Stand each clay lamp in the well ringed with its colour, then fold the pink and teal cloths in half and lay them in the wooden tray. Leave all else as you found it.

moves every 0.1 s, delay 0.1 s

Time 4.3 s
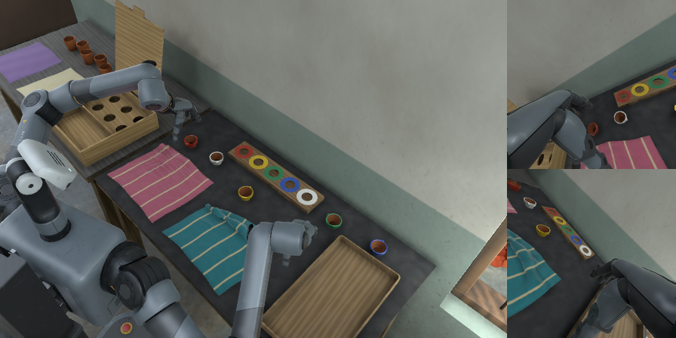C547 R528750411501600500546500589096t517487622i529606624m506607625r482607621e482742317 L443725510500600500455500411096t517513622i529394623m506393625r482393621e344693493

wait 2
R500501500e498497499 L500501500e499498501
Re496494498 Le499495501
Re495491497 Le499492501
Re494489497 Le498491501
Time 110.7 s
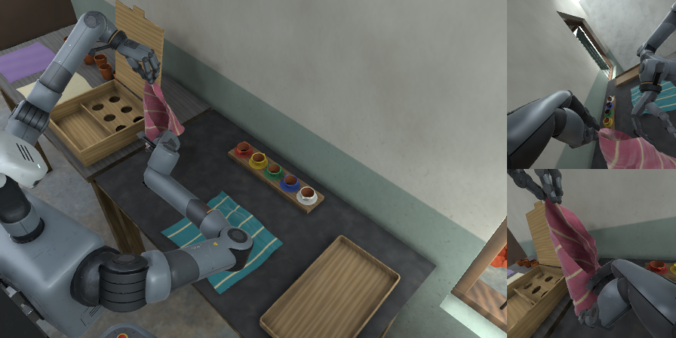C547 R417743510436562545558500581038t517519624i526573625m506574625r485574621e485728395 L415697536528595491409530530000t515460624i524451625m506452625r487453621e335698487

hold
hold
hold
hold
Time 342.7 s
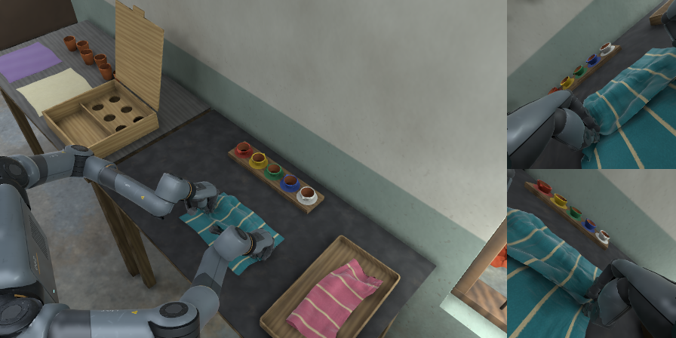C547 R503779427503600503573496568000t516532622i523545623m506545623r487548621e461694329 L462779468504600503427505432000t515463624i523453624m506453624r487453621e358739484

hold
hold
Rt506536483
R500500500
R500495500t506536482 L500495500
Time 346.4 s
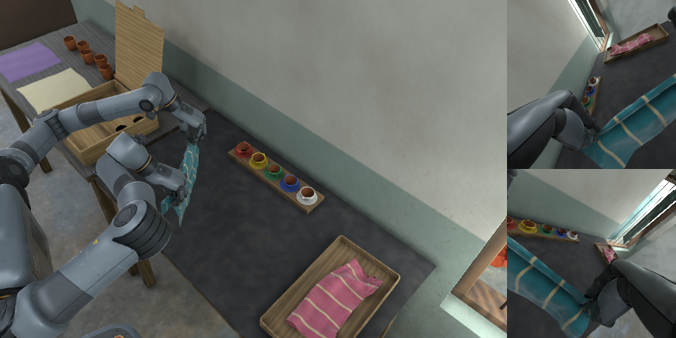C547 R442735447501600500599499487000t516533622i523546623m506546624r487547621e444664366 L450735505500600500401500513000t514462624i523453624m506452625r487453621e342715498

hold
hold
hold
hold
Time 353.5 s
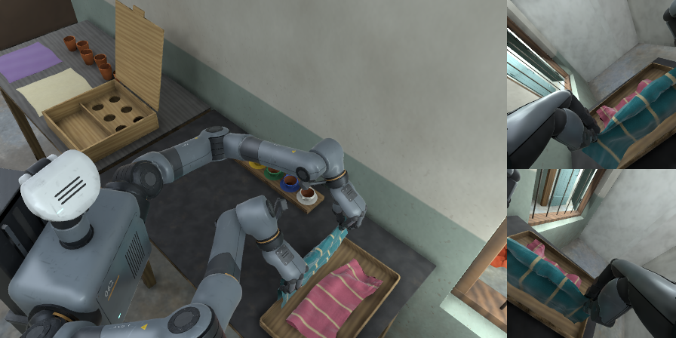C547 R522738380500600500571500430000t516534622i523546623m506546624r487547621e475666314 L562738420500600500429500570000t512461623i523455623m506451625r487453621e471716480

R506519493 L507519493
R506520493 L506521493
R507522493500500501500 L507522493501500501500
R508522492501500502500 L509521491
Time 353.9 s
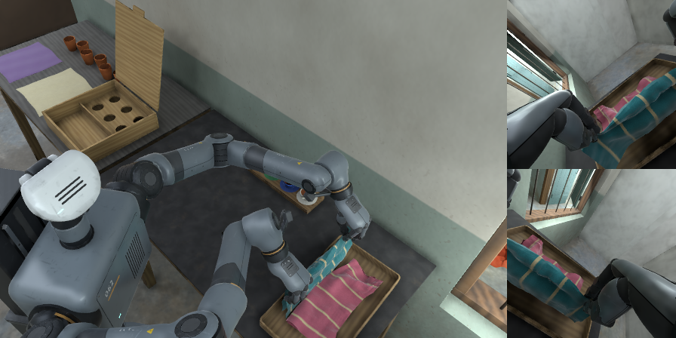C547 R526746377500600500571500429000t516534622i523546623m506546624r487547621e476671313 L565747417500600500429500571000t512461623i523455623m506451625r487453621e473720476

R510521489502500502500e502509494 L511520489502500501500
R513520486503500502500e501508491 L513520487503500502500
R515519485504500503500 L515519485503500503500
R516519484504500504500 L516518483504500504500
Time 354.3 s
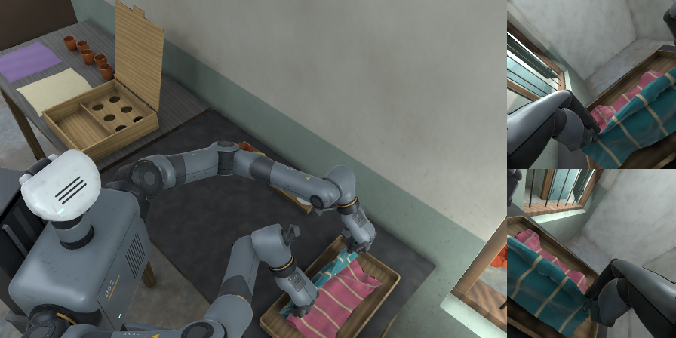C547 R530756372497600503571504430000t516534622i523546623m506546624r487547621e477675311 L570756412497600503429496571000t512461623i523455623m506451625r487453621e478723470

R517519483504500504500 L517519483504500504500
R517519483504500504500 L517520484504500503500
R515520484504500504500 L515520484504500503500
R512519487504500503500 L513518486504500503500
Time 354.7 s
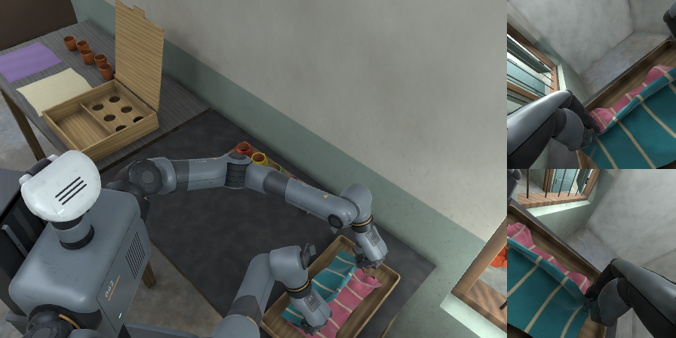C547 R537765365490599509570513430000t516534622i523546623m506546624r487547621e478682306 L577765405490599509430487570000t512461623i523455623m506451625r487453621e486723458

R510517490503500502500 L511516490503500502500
R508513493502500501500 L508513493502500501500
R505509496501500501500 L504509495501500501500
R502504498 L502504498
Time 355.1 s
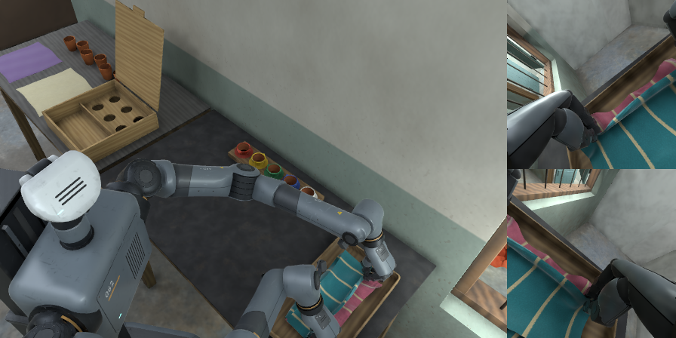C547 R542772360486598513570519431000t516534622i523546623m506546624r487547621e478687304 L582772400486598514431481569000t512461623i523455623m506450626r487453621e491722447

Re500498501
hold
hold
hold
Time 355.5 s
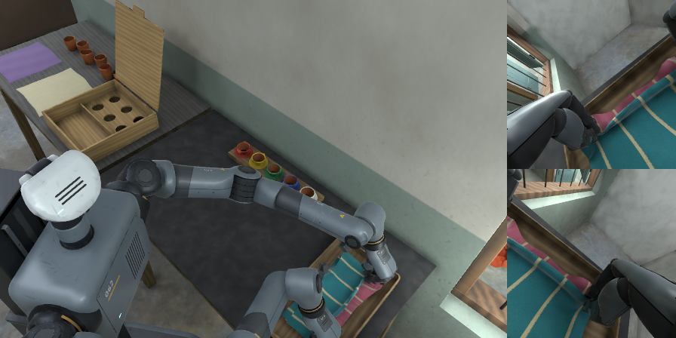C547 R543773360486598514570520431000t516534622i523546623m506546624r487547621e478687304 L582773400486598514431480569000t512461623i523455623m506450626r487453621e492722445

hold
Rt505532485i498481490m500492495r500502500 Lt510464480i499518490m500512492r500498500
Rt503519494i500497498m500502499r499508501 Lt507480491i500503497m500502496r499492500
Rt501502501i501511501m500513501r499511500 Lt505501499i501486502m500490499r499487500
Rt500495502i502516501m500516501r499512500 Lt504510501i502483503m500487500r499486500
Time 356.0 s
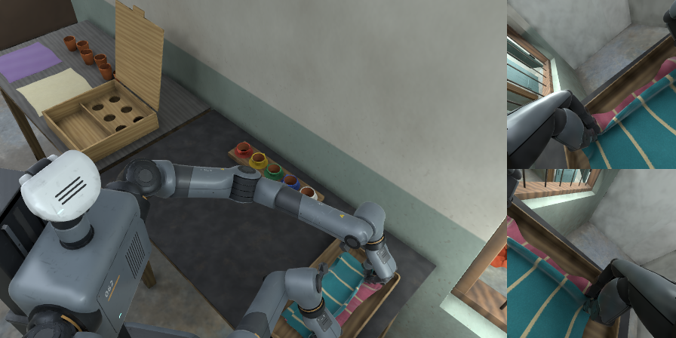C547 R543773360486598514570520431000t516536622i524549624m506549624r487552621e478687304 L582773400486598514431480569000t512460623i523453623m506447625r487448621e492722445

Rt500492502i502516500m500516501r499508499 Lt505512501i502482501m500489499
Ri501510500m500508500r499506500 Lt502510501i501490500m500494500r500495500
Ri500503500m500502500 Lt500503500i500497499
Rt500499500 Li500501500
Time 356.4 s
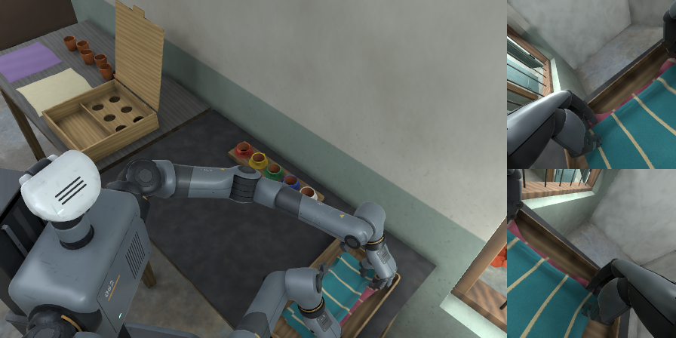C547 R543773360486598514570520431019t516530624i525565624m506565624r486563621e478687304 L582773400486598514431480569019t517471623i525435625m506436624r486437621e492722445

R500500500500500499500 L500500499500500499500
R501500499499500498500 L501500498499500498500m500501500
R503500496496500496500 L503501497496500496500
R505501495494500494500 L505501495494500494500
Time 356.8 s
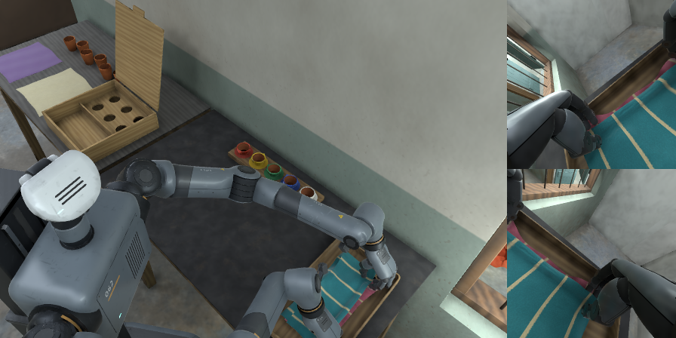C547 R543773359488599512570517431018t516529624i525564625m506564625r486564621e478687304 L583773399488599512430483570018t517471623i525436625m506436624r486436621e491723446

R507500494493500492500 L507501494492500492500
R508499492491500491500 L508500493491500491500
R507494493492500492500 L507495493492500492500
R506487494494500494500 L506487493493500493500
